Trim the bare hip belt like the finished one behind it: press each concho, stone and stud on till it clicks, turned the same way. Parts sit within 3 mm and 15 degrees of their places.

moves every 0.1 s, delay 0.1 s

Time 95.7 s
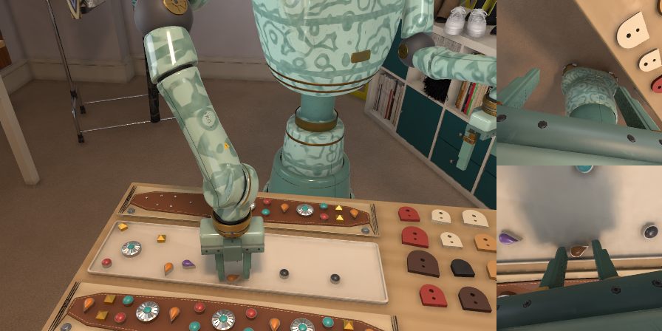C535 R495654382500600500600500506037e468542418 L637634453500600500413500450110e612590521

R500499500
R500499500500500500500
R500500501
hold
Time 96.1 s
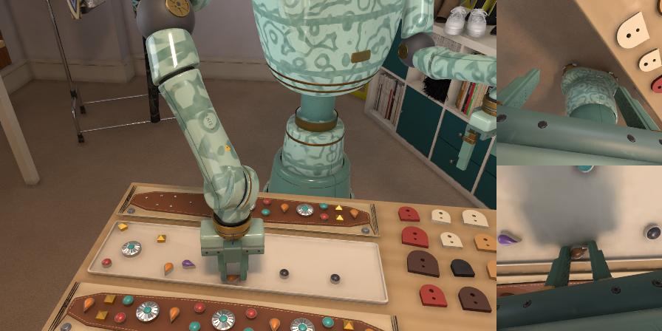C535 R495654382500600500600500506027e468542418 L637634453500600500413500450110e612590521

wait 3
R500498500
R500490500
R500481501500501500500
R498481505500506500500
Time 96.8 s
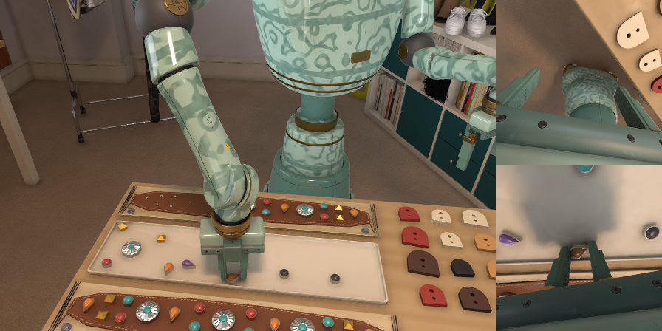C535 R495652382500600500600500506027e467541418 L637634453500600500413500450110e612590521

R497487511500512500500e488487502
R495492520500522500500e486490505
R492494528500530500500e481492510
R490495532500534499500e478492513
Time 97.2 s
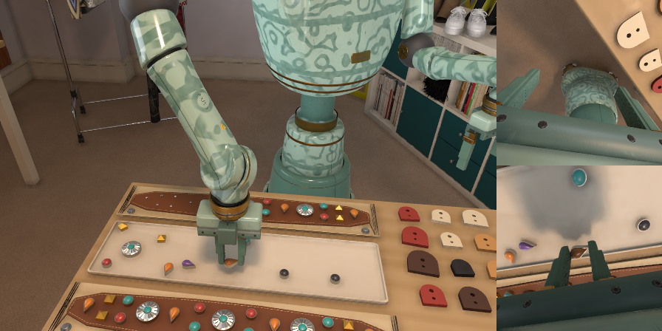C535 R493646386499600500599500487027e461535419 L637634453500600500413500450110e611590521

R491497532500534499500
R491498532500534500500
R491498532500535500500
R491498531500535499500
